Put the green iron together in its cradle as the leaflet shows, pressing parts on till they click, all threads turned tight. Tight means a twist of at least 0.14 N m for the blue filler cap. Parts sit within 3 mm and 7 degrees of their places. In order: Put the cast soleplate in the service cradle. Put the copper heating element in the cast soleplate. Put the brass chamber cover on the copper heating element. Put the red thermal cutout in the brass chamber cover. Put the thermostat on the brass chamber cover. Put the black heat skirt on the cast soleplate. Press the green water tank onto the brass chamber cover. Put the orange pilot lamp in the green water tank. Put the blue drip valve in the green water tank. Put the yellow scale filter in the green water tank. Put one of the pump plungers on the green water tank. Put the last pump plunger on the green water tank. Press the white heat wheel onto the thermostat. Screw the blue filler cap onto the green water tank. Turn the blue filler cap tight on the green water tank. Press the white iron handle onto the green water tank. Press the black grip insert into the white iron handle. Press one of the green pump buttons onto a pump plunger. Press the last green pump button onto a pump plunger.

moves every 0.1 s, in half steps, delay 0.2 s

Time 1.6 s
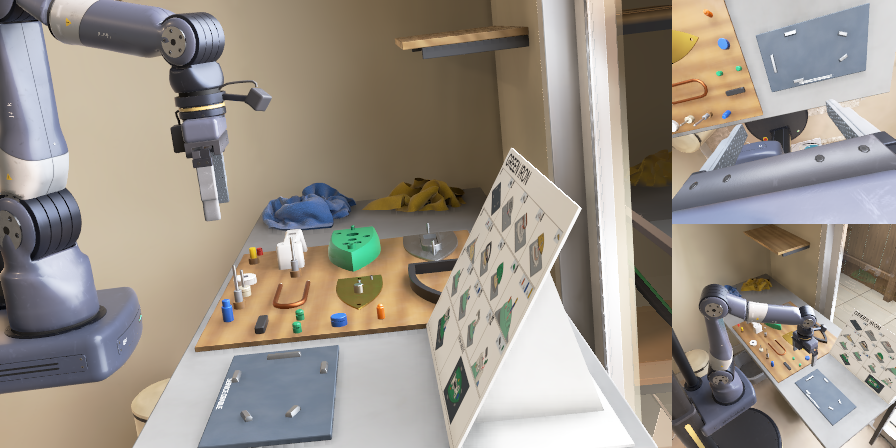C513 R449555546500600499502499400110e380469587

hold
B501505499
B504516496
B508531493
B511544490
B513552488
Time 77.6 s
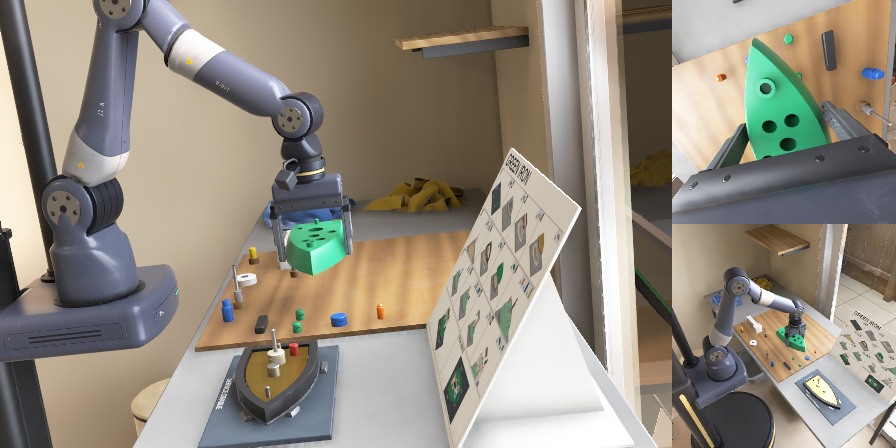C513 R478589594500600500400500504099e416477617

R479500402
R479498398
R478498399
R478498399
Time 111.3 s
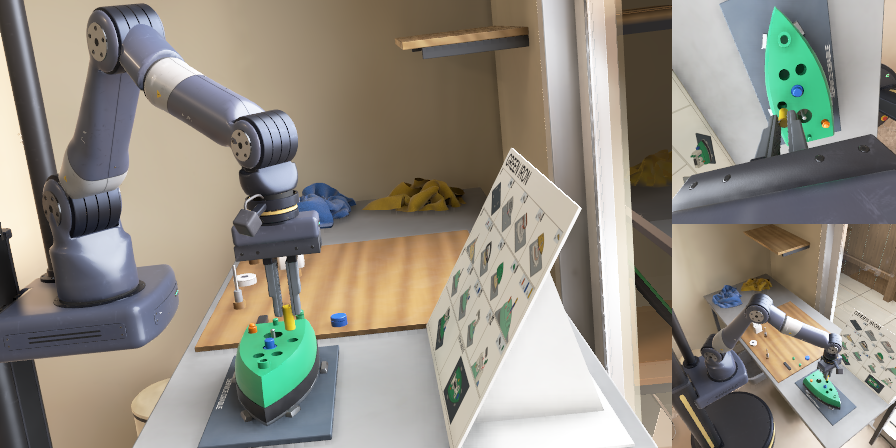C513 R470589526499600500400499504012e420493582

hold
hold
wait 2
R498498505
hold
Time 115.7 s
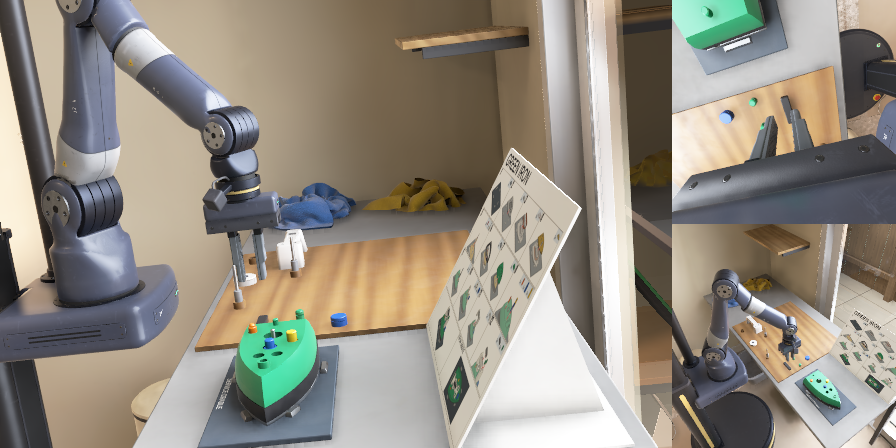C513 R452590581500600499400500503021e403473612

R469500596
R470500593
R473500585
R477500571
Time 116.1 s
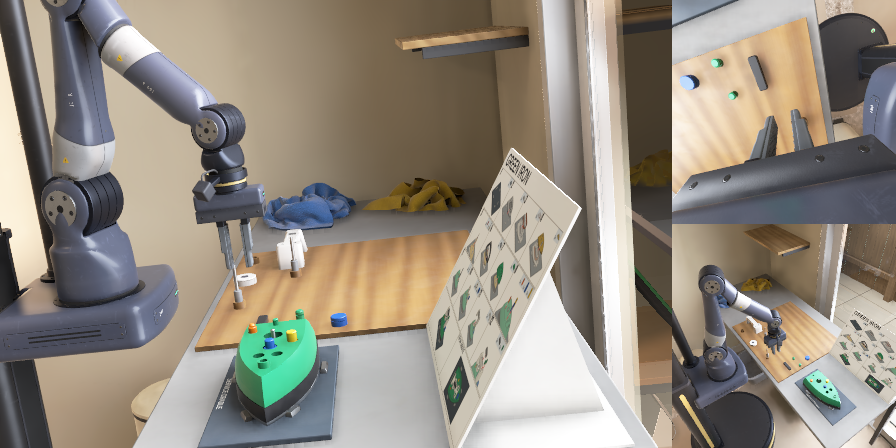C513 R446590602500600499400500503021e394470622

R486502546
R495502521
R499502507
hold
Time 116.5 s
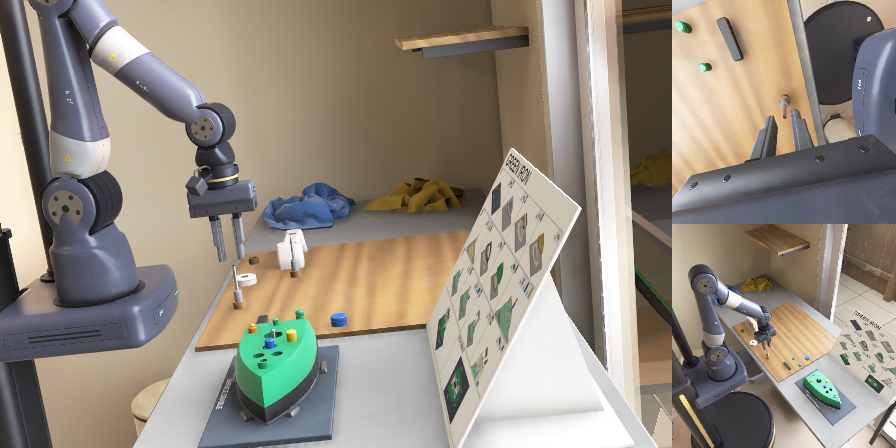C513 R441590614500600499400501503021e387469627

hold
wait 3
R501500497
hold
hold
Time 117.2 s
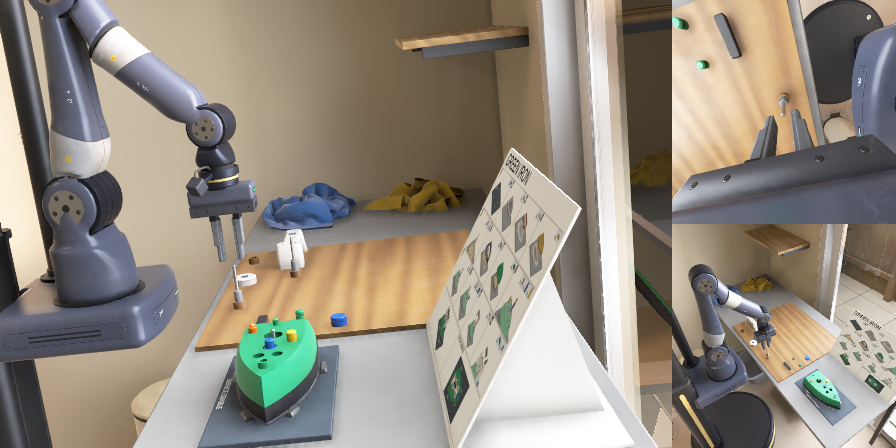C513 R441591615500600500400500503021e387469627

R500508500
R500518500
R499526498
R499526498
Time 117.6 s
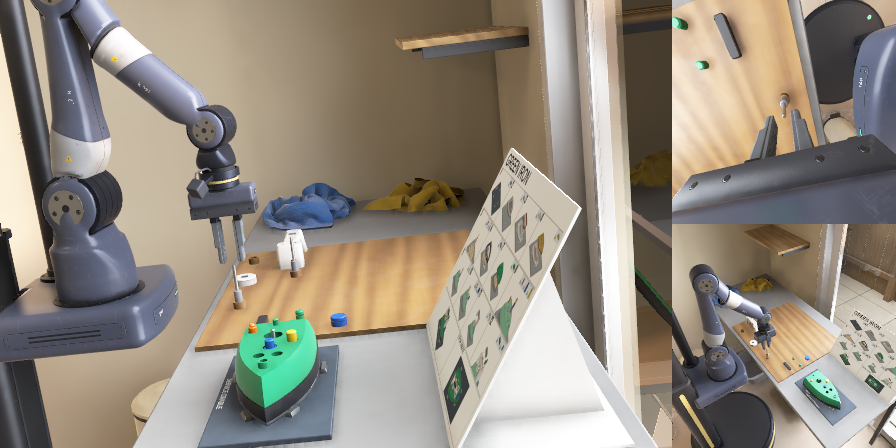C513 R442592615500600500400500503021e388469627

R500522500
R500518500
R499512498
R499506498
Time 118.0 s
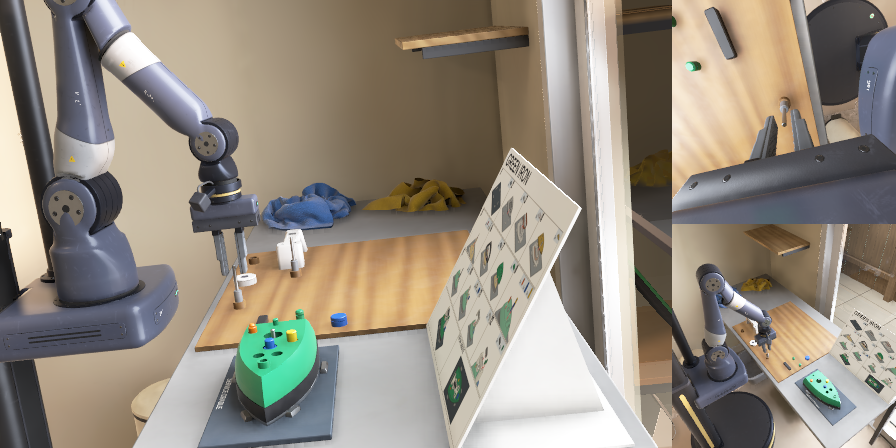C513 R442597615500600500400500503021e394469626

hold
hold
R500500500500500500479
hold
hold
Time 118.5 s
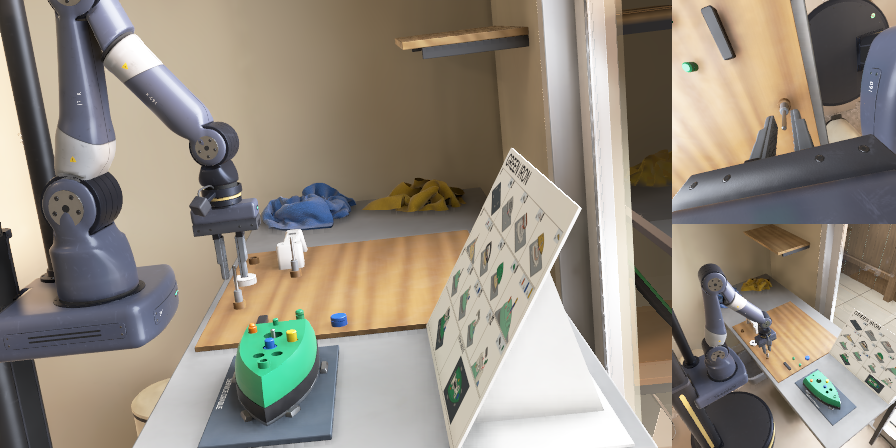C513 R442598615500600500400500503021e396470625

hold
hold
hold
R500492500
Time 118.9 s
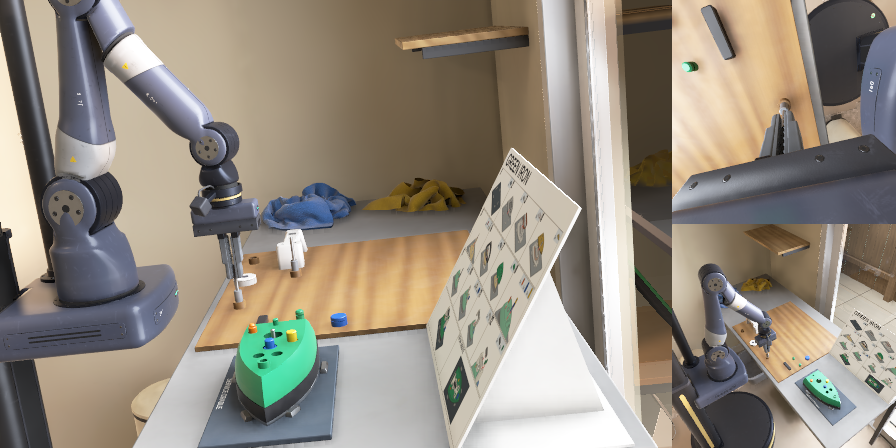C513 R442599615500600500400500503004e396470625

R500478500
R500458491
R504436478
R509426457
R513430436
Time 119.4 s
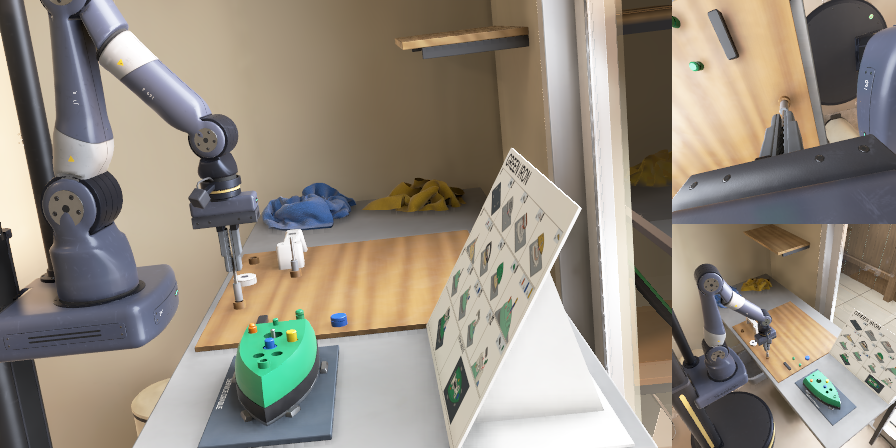C513 R442594614500600500400500503004e391469626

R519446417
R522468405
R521488400
R523498399
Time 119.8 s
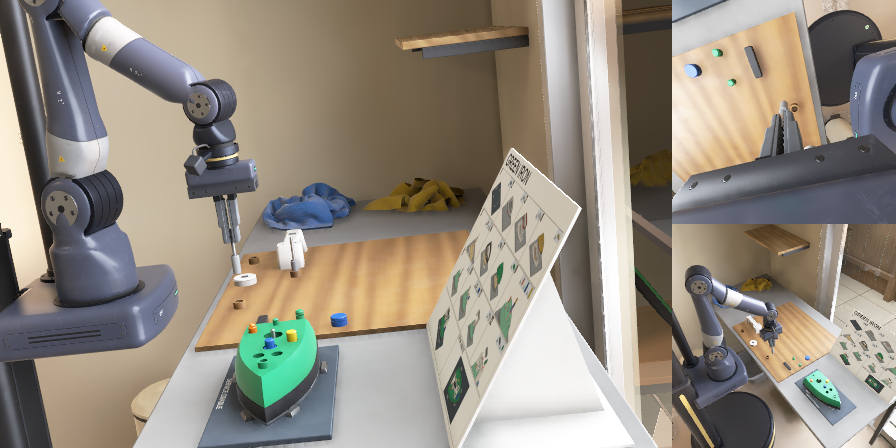C513 R444580604501600500400501503004e383468627

R523502399498500501500
R522502402
R524500401
R522500402
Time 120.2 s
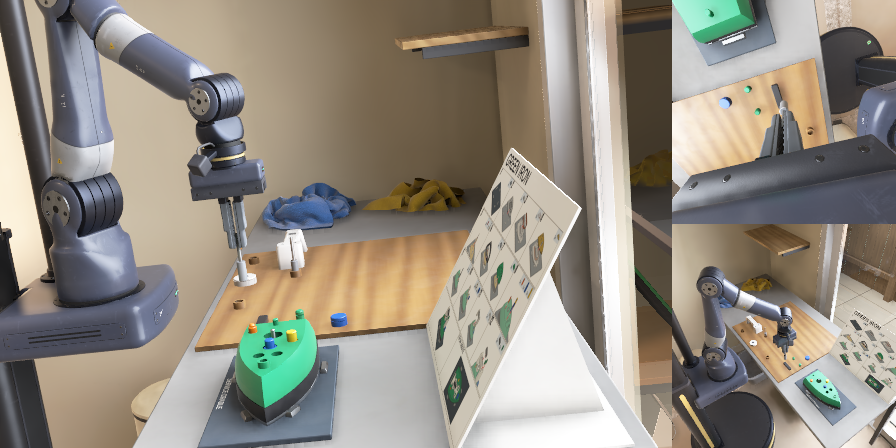C513 R450577580500600500400500504004e393470618

R523502399
R522502402
R522500402
R521498400
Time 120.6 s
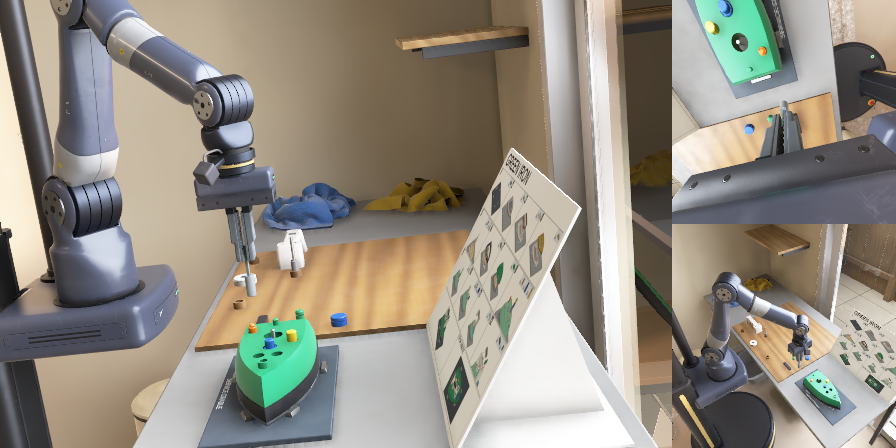C513 R455577558499600500400499504004e403475606

R522500402
R522500402
R521504407
R519510413
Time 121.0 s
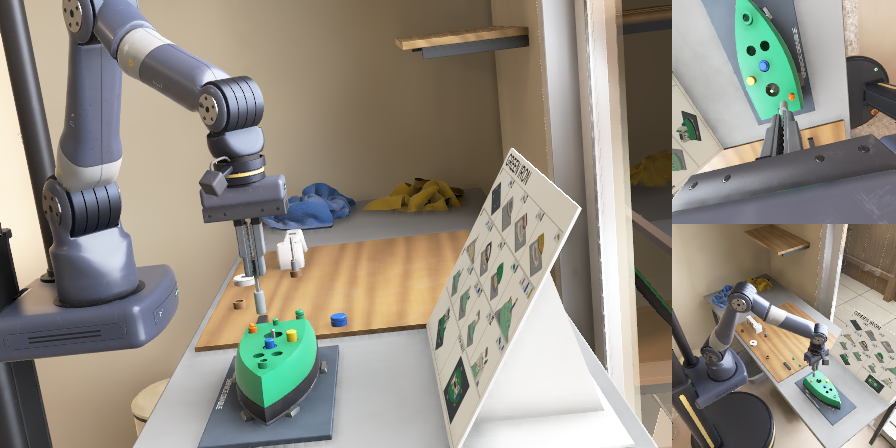C513 R460577535499600500400499504004e410482592

R517516430
R510520456
R503516480
R500508496
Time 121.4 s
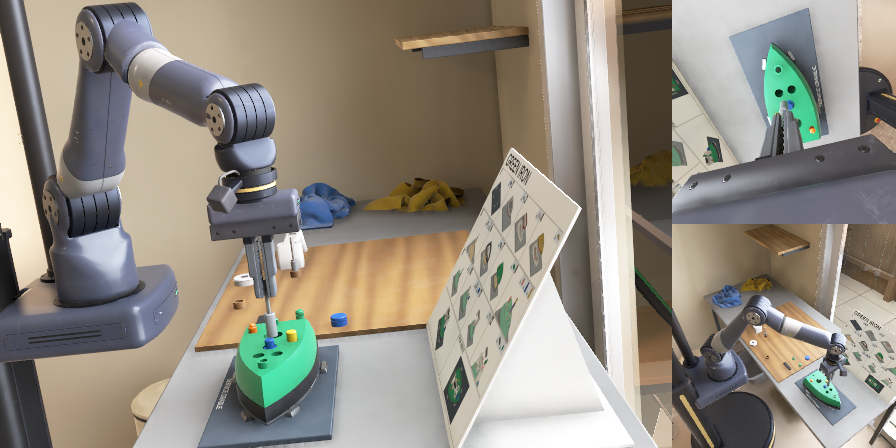C513 R464579517499600500400499504004e416493579

hold
R499498503
hold
hold
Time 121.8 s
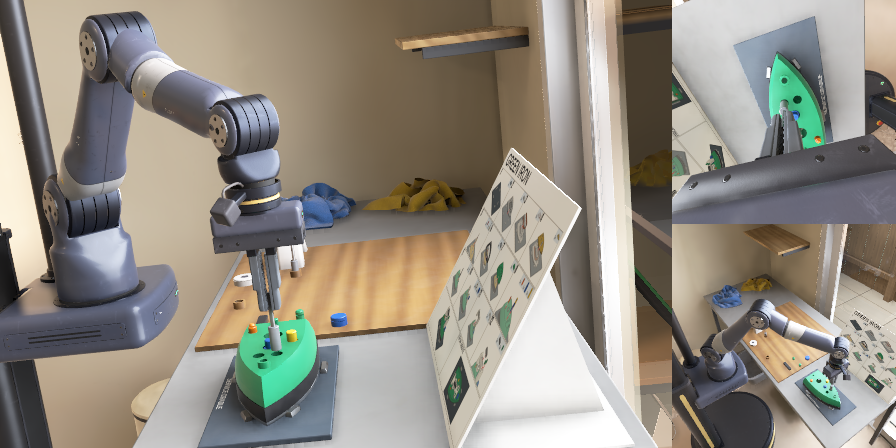C513 R465582514499600500400499504004e417495577

hold
R497498504
hold
hold
R499498503
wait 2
R498502501
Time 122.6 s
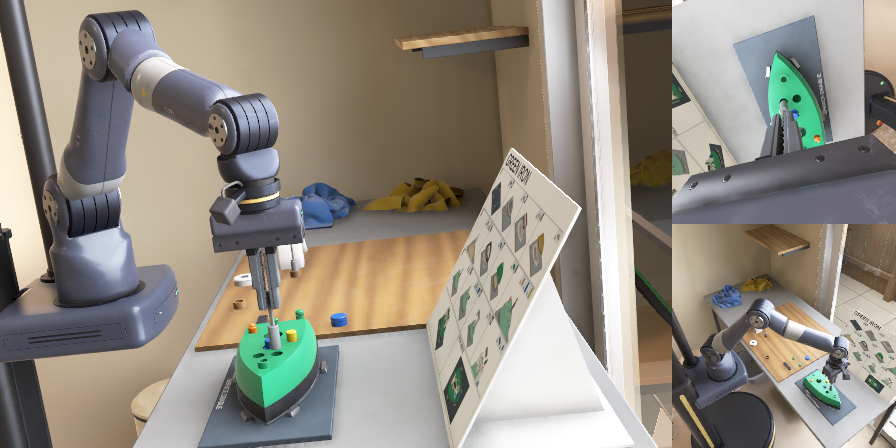C513 R465582514499600500400499504004e417495578

R498506501
R498510501
R498510501
R498510501499500498500
R498508501
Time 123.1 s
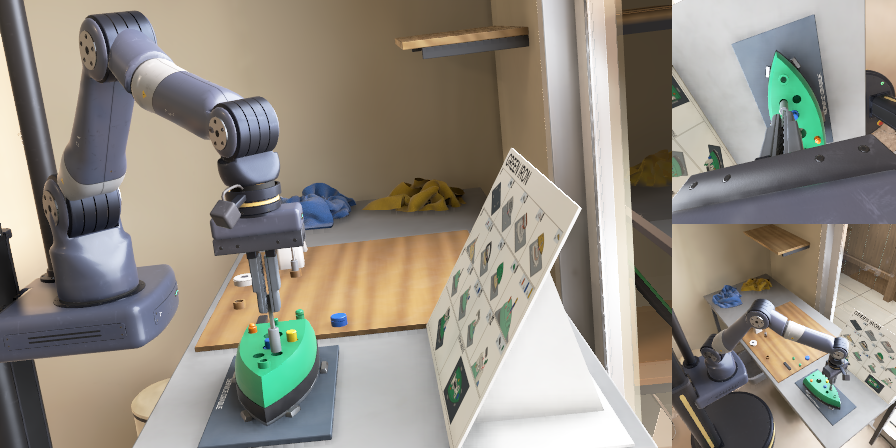C513 R465583514499600500400499504004e417495577

R498508501
R498510501
R500510500
R501510502
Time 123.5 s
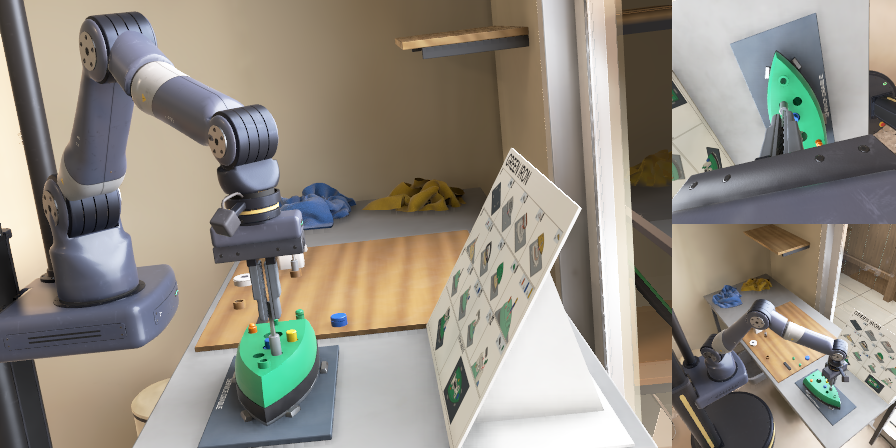C513 R465585514500600500400500504004e417496577

R499510503
R498508501
R498504501
hold
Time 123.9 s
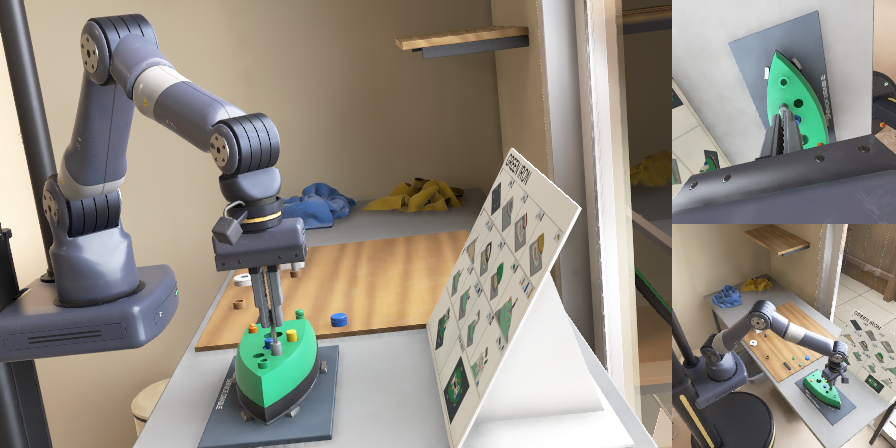C513 R465588514500600500400500504004e418496576

hold
R498500501500500500510
R498500501500500500509
hold
hold
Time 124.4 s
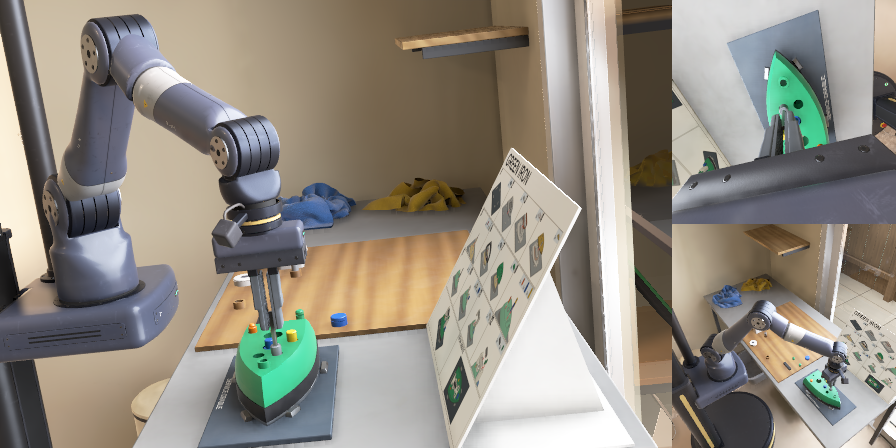C513 R465589514500600499400500504011e418497576

R501494502
R499482503
R498470510
R500462530
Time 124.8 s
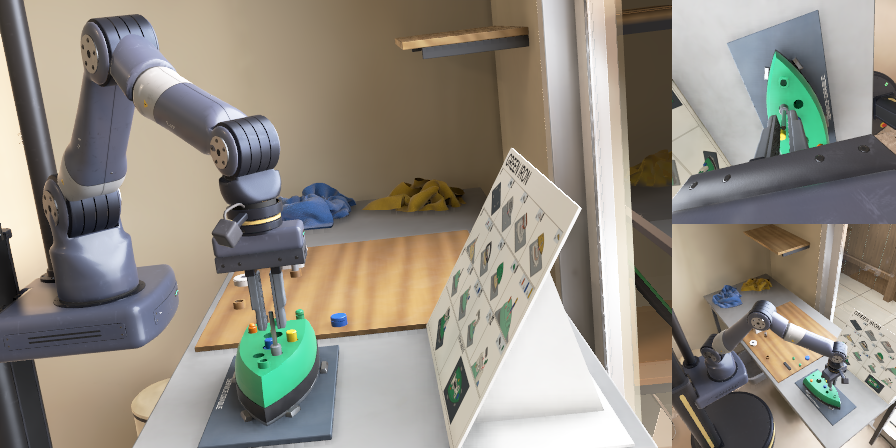C513 R465588514500600500400500504013e418497576

R501464552500500500507
R499478578
R499492596
R498498603
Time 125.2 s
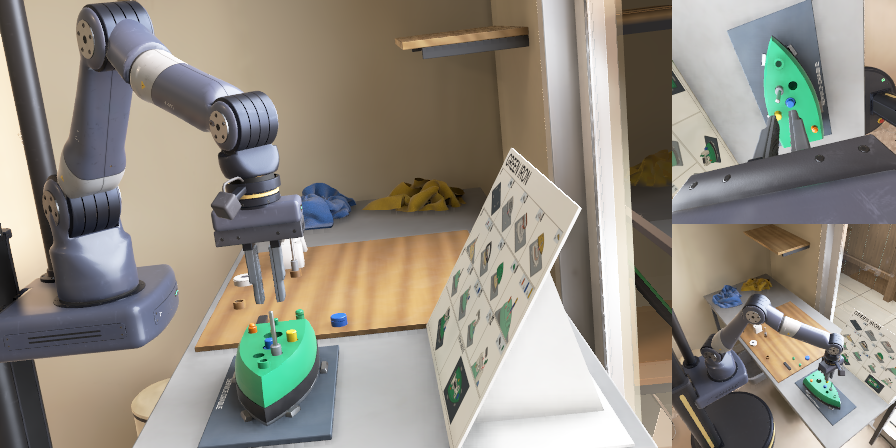C513 R465581522500600499400500504020e416491582

R500498602
R500498602
R499498600
R499500600
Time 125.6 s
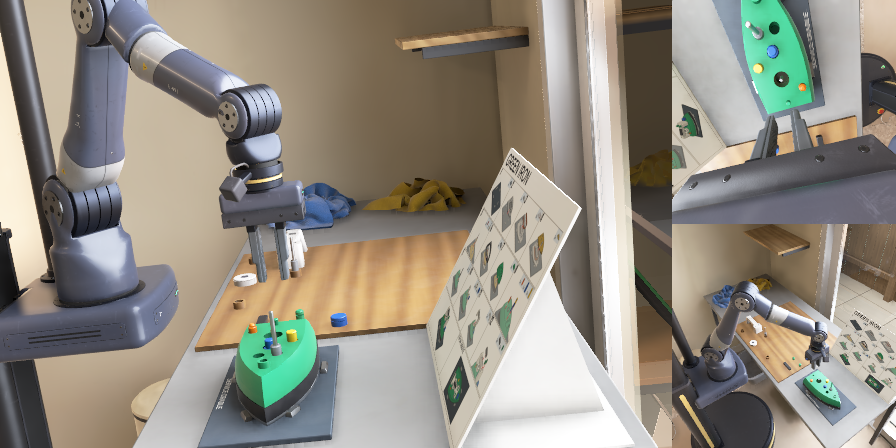C513 R465581542500600499400500504020e412482595

R499500600
R499498600
R500498602
R500500602
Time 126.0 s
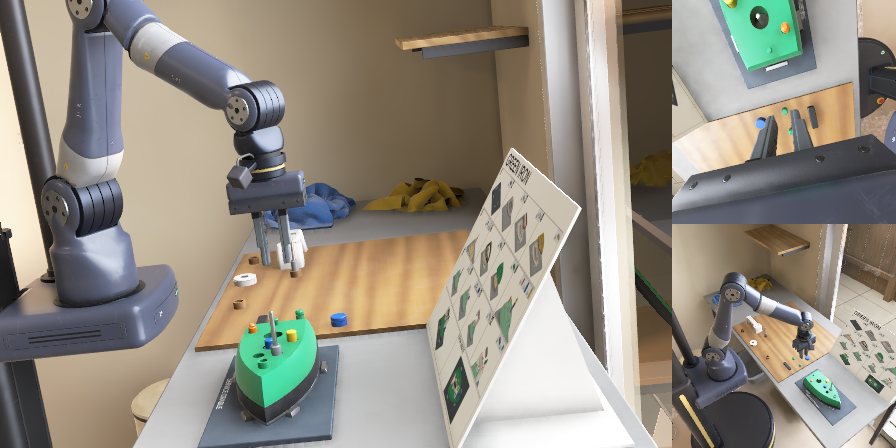C513 R465581567500600499400500504020e408476607

R499500600
R500500602
R501498599
R499498600
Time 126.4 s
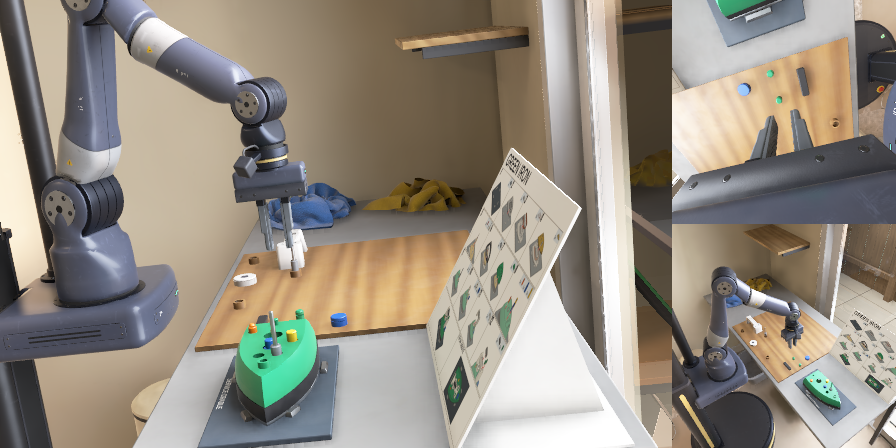C513 R465581590500600499400500504020e403473617

R499500600503500501500
R501500599
R500500602
R499498600
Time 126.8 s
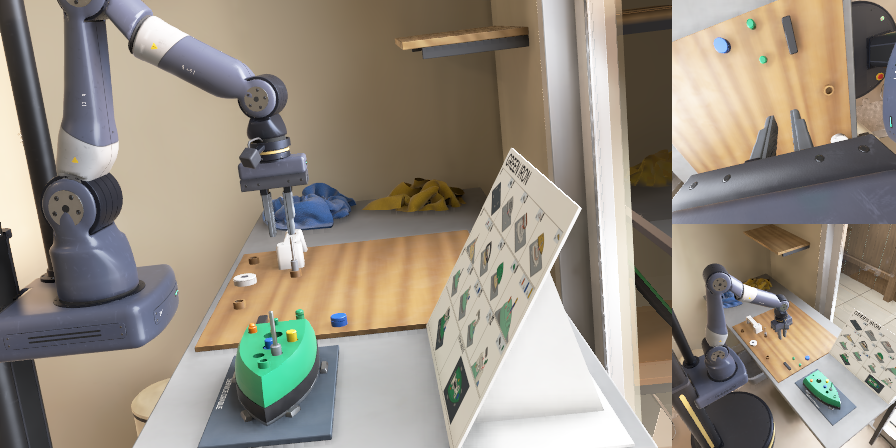C513 R465581612500600499400500504020e400471624

R501500599
R502504601
R502512597
R500530593
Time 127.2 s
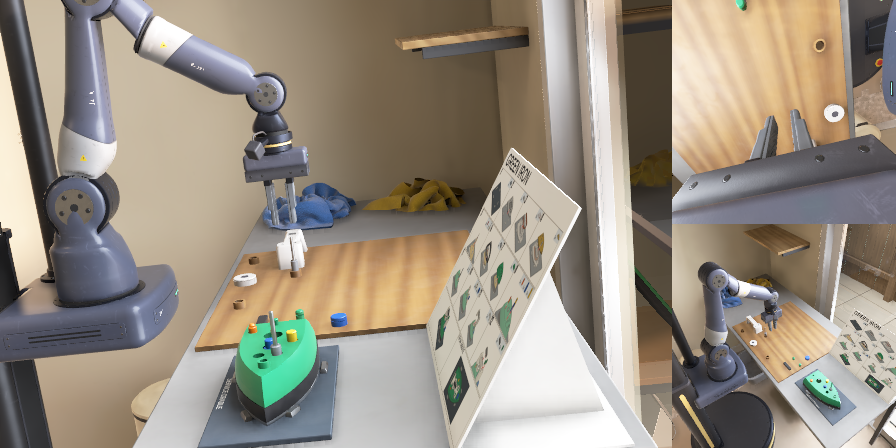C513 R465581634500600499400500504020e399470630

R501544579
R501538549
R502524524
R499512507
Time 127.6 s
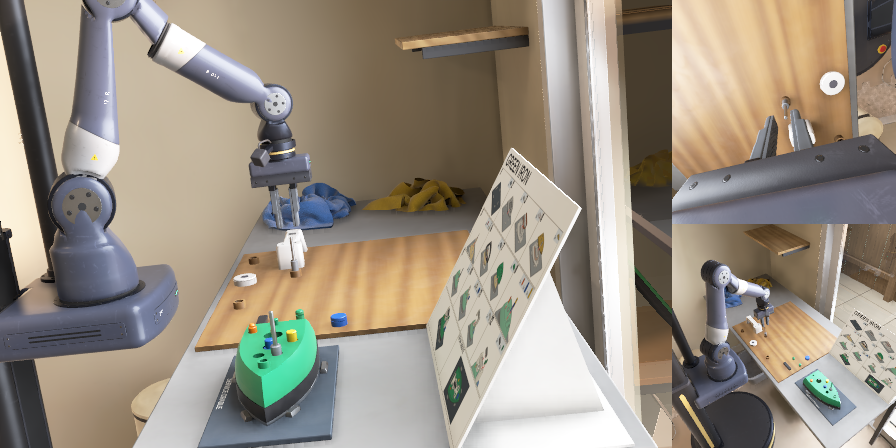C513 R465588653500600499400500503020e404472636

hold
R499498498500500500500
hold
hold
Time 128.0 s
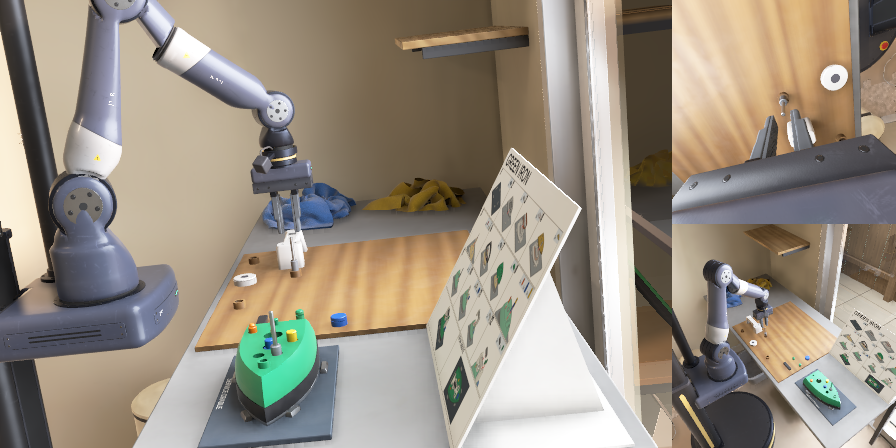C513 R465590655500600500400500504020e407473638

hold
R499500498
R500500496
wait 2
R499510498
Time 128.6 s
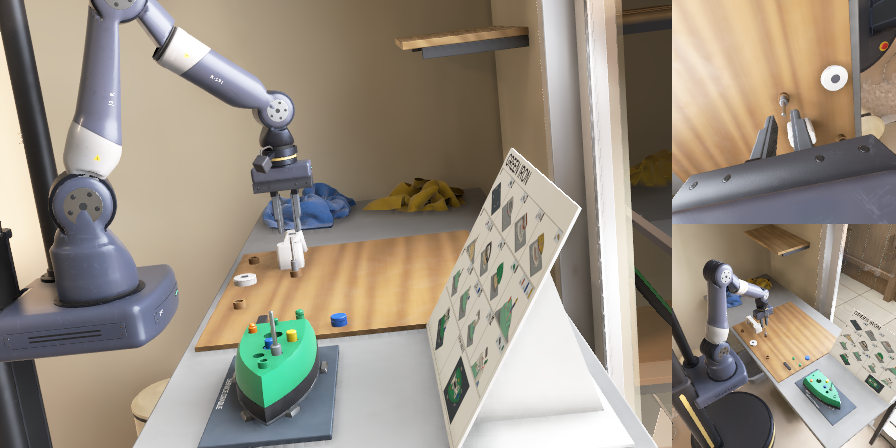C513 R465590654500600500400500504020e407473638

R499520498
R499524498
R499524498
R499522498
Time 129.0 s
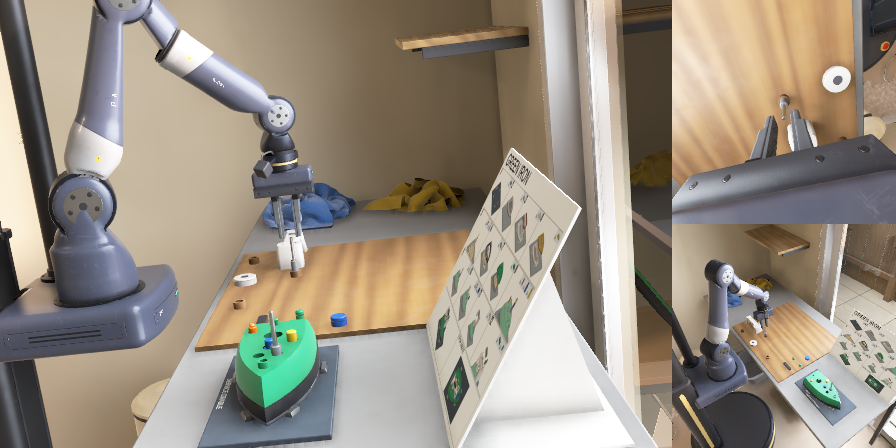C513 R465593654500600500400500504020e409474638

R500518500
R500512500
R499506498
hold
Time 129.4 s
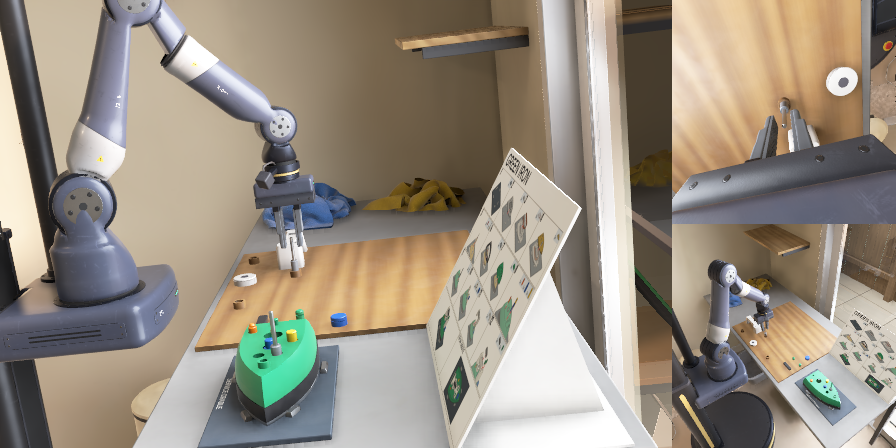C513 R466598654500600500400500504020e412475639

hold
R499498498500500500480
hold
hold
hold
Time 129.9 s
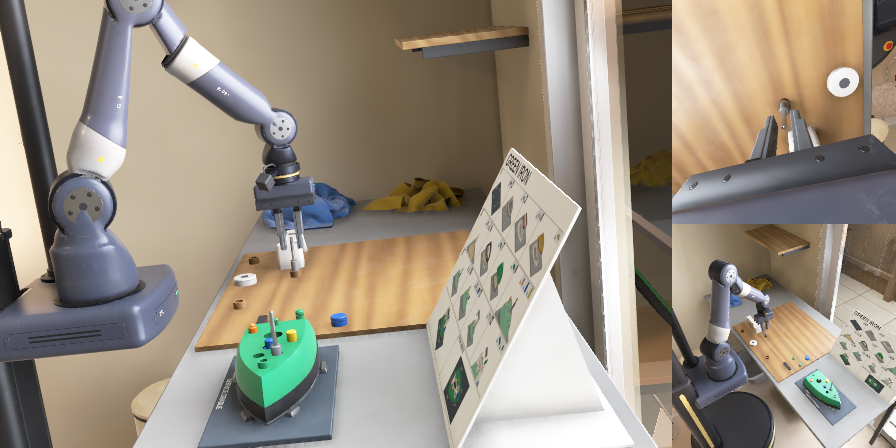C513 R466598654500600500400500503018e413476639

hold
hold
R498498501
R498486501
R498468496
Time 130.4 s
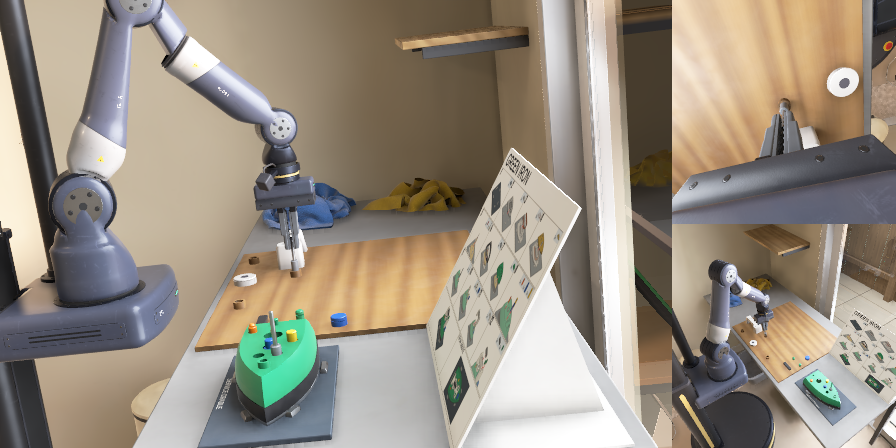C513 R466598654500600500400500504004e413476639

R498444483
R497426465
R497424440
R496438420
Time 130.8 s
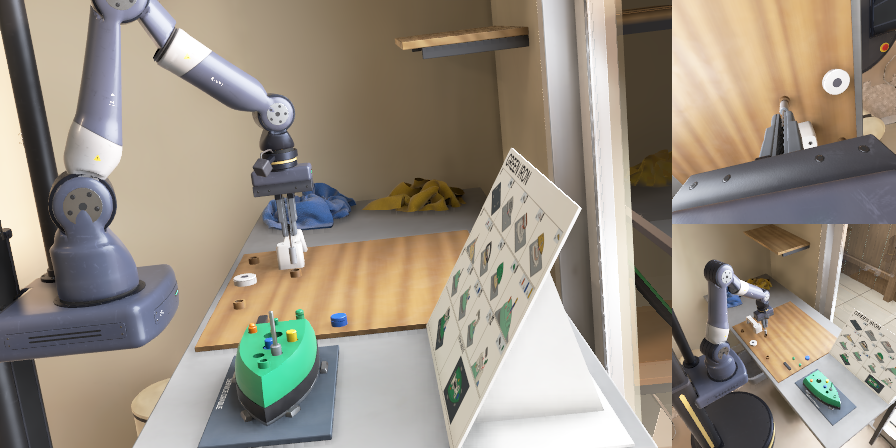C513 R465589652500600500400500503004e408473637

R495460405
R493480397
R494494395
R494500395
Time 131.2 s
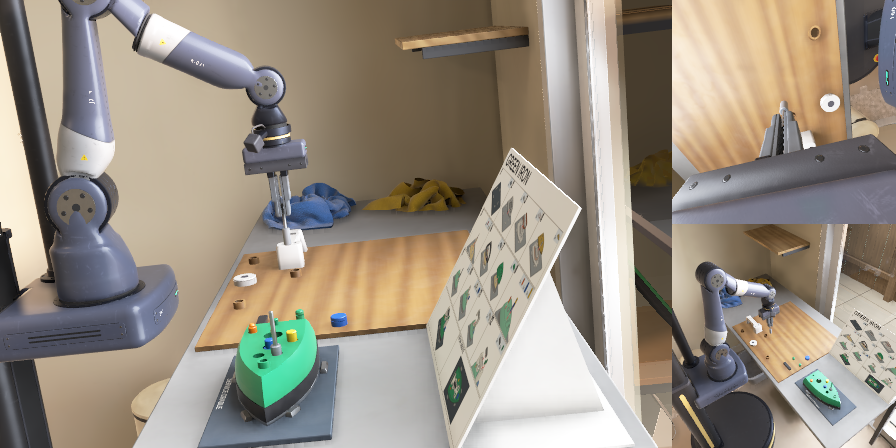C513 R465578634500600500400500504004e397470631

R494502396
R495502394
R495500394
R494500396
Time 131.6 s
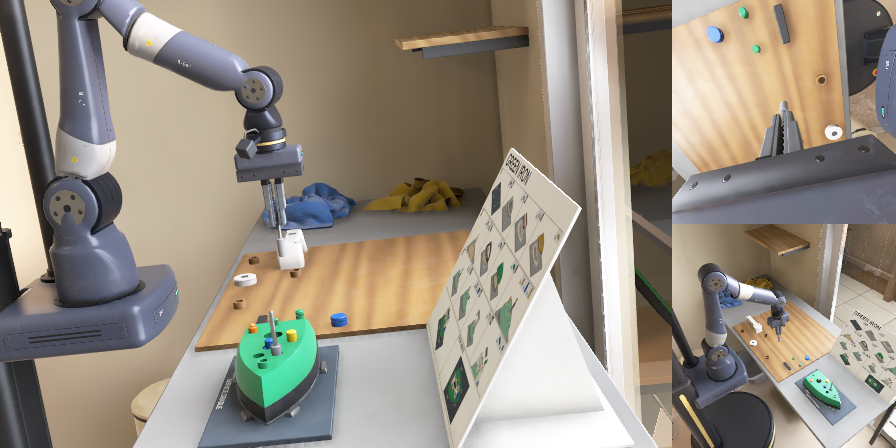C513 R463577611500600500400500504004e396470626

R494502396
R494502396
R494502396
R495500394
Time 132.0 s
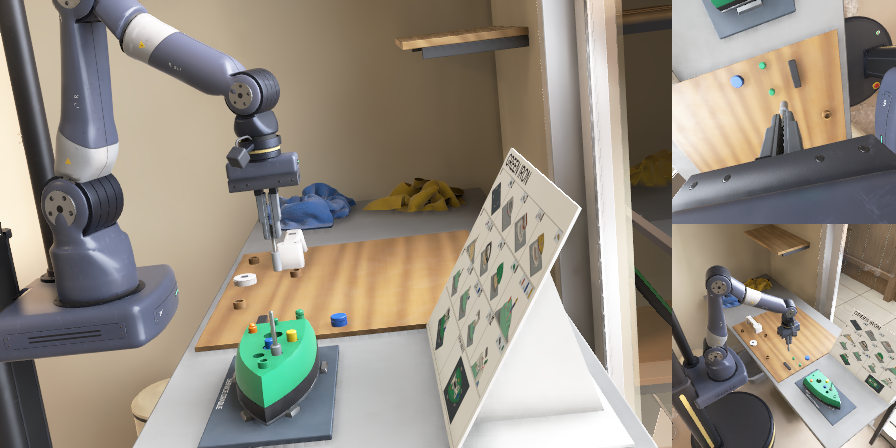C513 R462577591500600500400500504004e399471620

R496500395
R495500398
R494502396
R494500396
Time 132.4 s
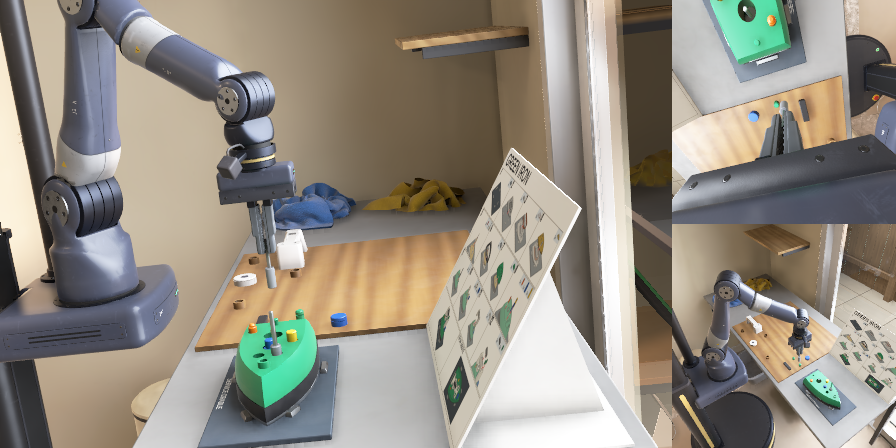C513 R461577566500600500400500504004e404474610

R494500396
R494500396
R495500398
R495500401
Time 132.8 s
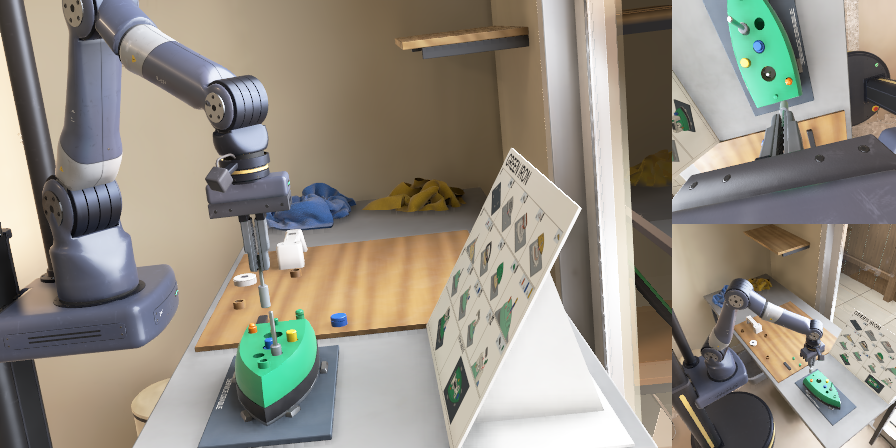C513 R460577543499600500400499504004e408479598

R495506405
R495512414
R496518441
R497520470
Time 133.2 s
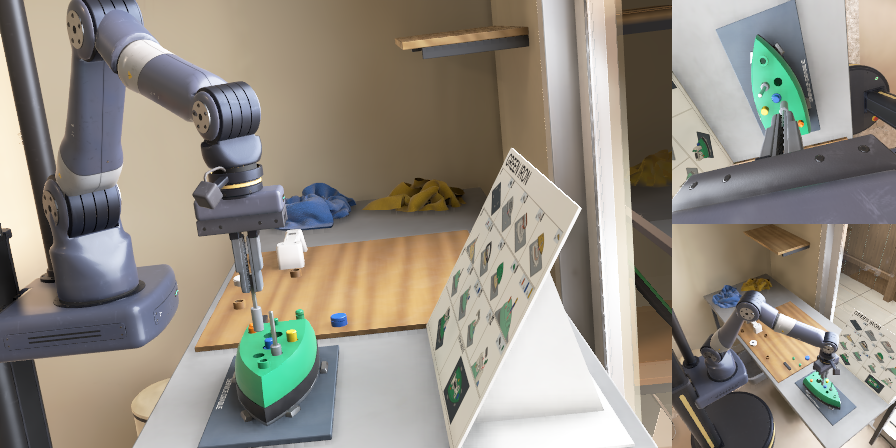C513 R459578521499600500400499504004e412487585

R499512489
hold
hold
hold
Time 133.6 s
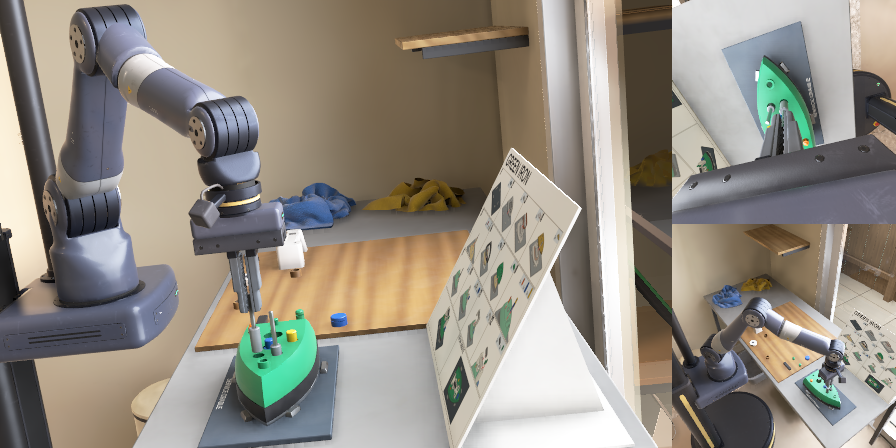C513 R459582514499600500400499504004e414493578

hold
hold
R499498503
R500498504
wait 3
R498500501
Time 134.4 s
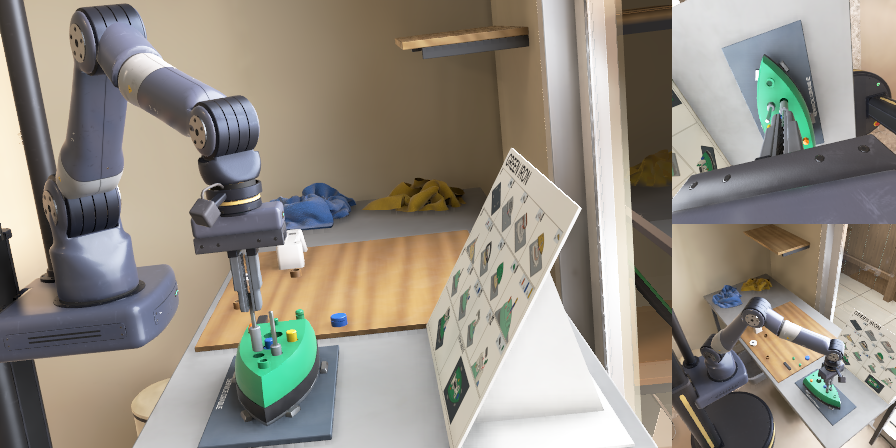C513 R459582515499600500400499504004e414492579

R497504499
R497508499
R498510501
R499510503499500498500
R500510500
R498510501
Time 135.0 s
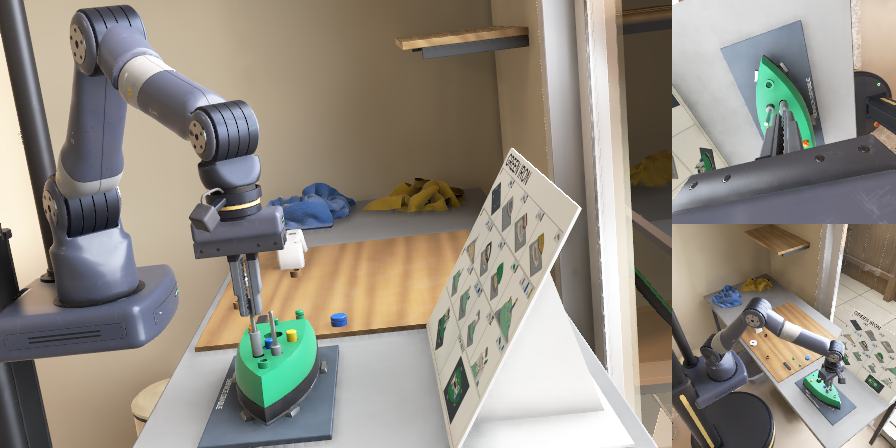C513 R459583514499600500400499504004e414493578

R498510501
R499510503
R500510500
R500508500
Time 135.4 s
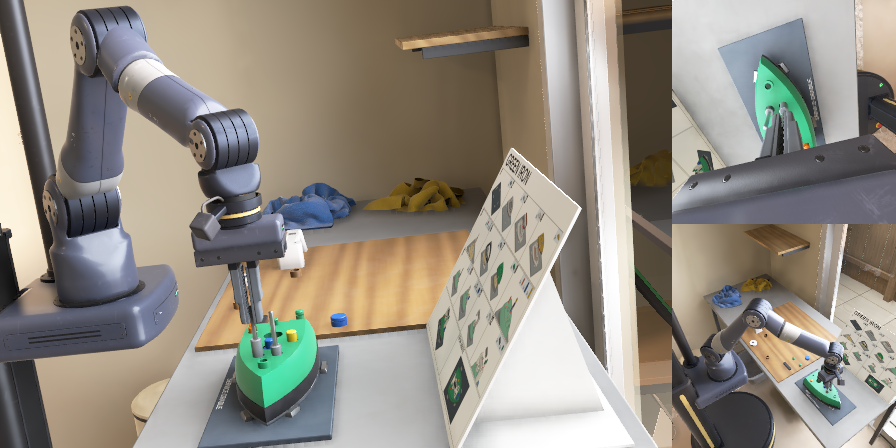C513 R459586515500600499400500504004e414493578

R498508501
R499506503
hold
hold
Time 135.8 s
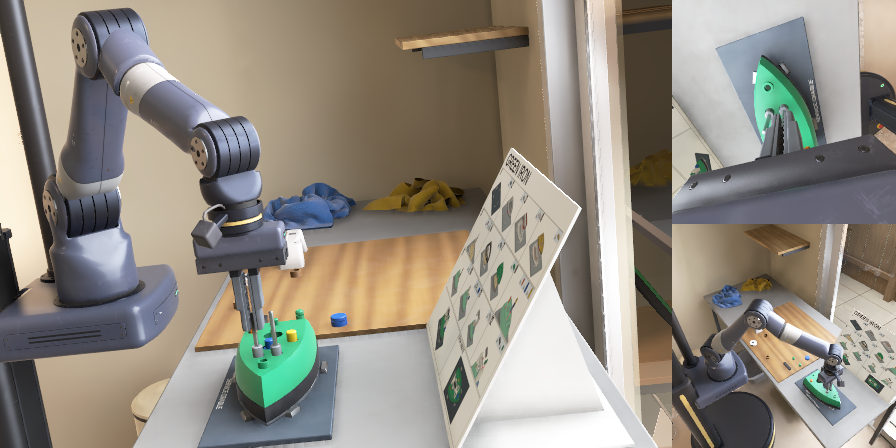C513 R459588514500600499400500504004e415494577

R498502501500500500510
R498502501500500500509
hold
hold
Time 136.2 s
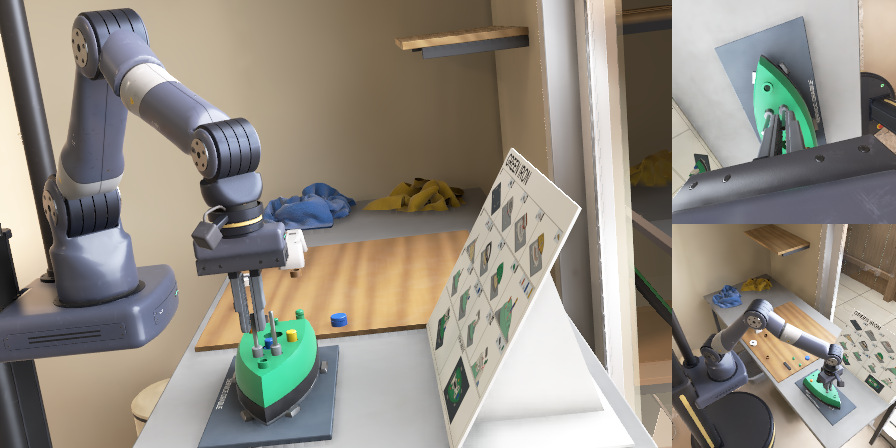C513 R459589514500600499400500504008e415494577

R501494502
R499480503
R498468510500500500540
R495462530500500500540
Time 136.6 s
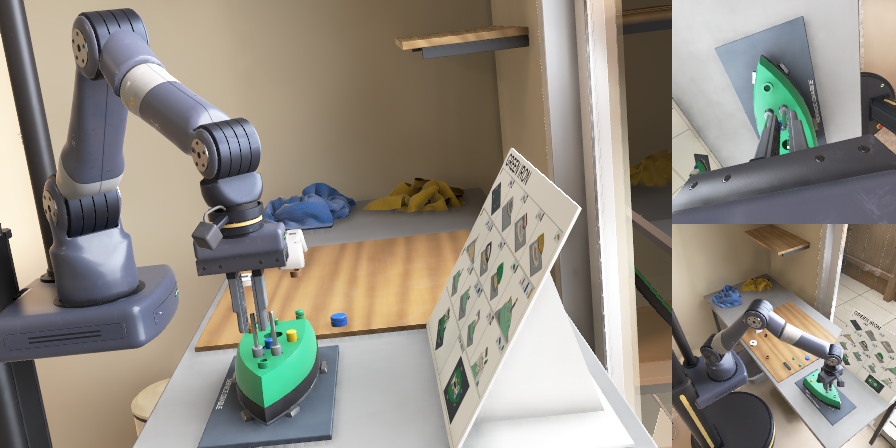C513 R459588515500600499400500504013e415494577

R493466556500500500540
R489478581500500500534
R486492596
R486498601
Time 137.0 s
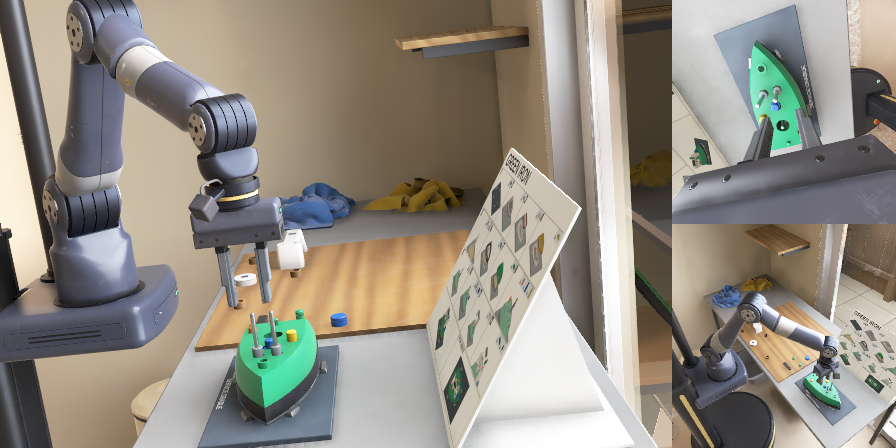C513 R458581523500600499400500504038e412488583

R488500604
R487500602
R486498601
R485498603
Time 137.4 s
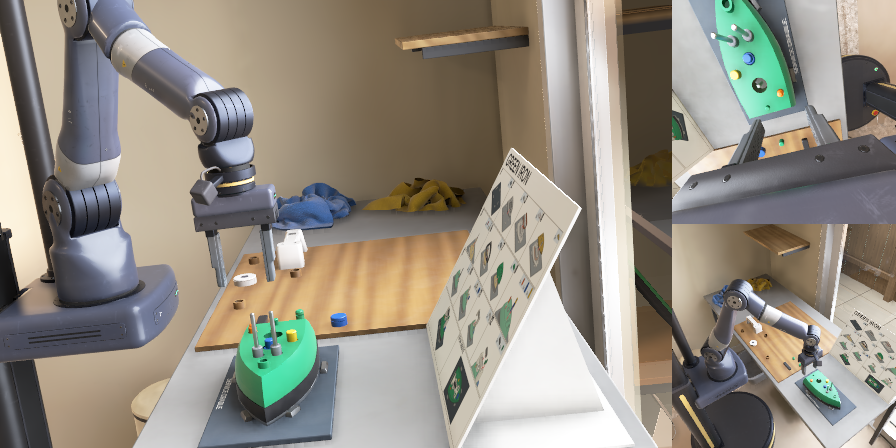C513 R455581546500600499400500504058e407479597

R487498602
R486500605
R485500603
R488498600
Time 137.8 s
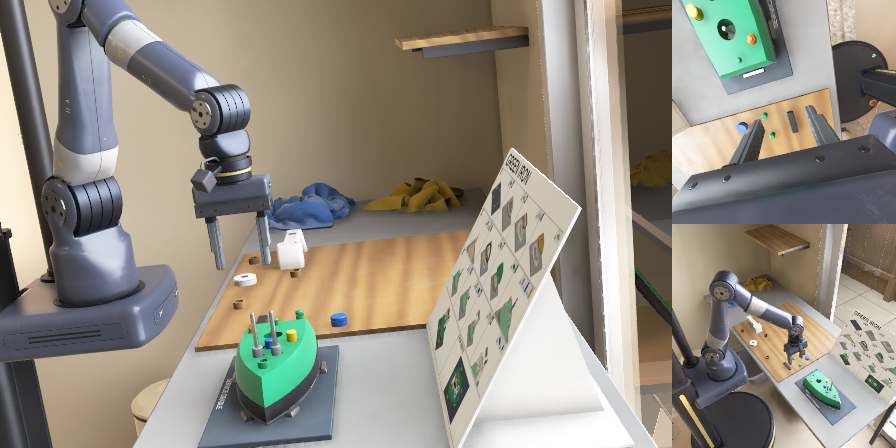C513 R452581568500600499400500504058e400473610

R487498602
R487500602
R486500601503500501500
R487500602
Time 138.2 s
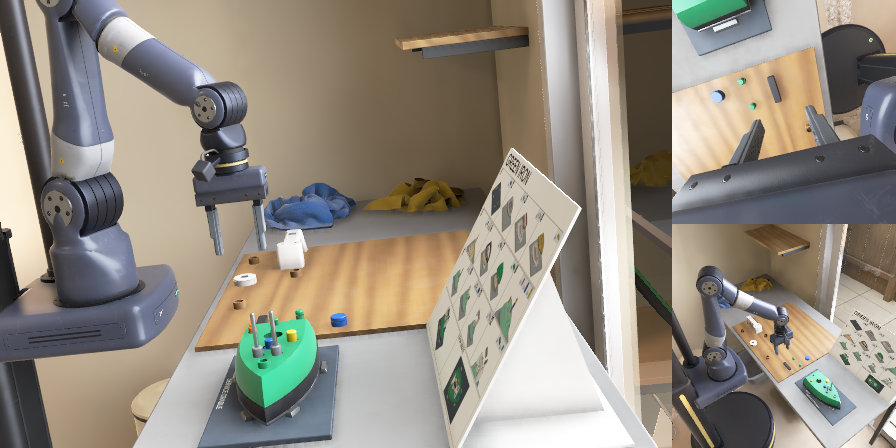C513 R449581591500600499400500504058e392469621

R488502600
R488506600
R488518600
R490538596
